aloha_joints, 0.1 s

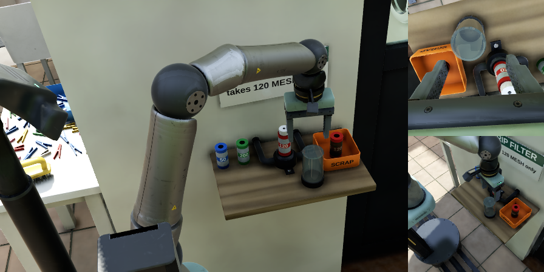R joints 65 14 6 97 -2 69 -50, 280 -415 150, 0 0 -100, 15 99 0, 76. Torso joints 421. Camera -626 -105 952, 77 -5 -63, -16 -98 -13
[1.139, 0.253, 0.109, 1.694, -0.026, 1.199, -0.873, 0.69, 0.421]

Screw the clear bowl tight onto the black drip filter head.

[1.183, 0.258, 0.126, 1.708, -0.033, 1.181, -1.152, 0.69, 0.421]
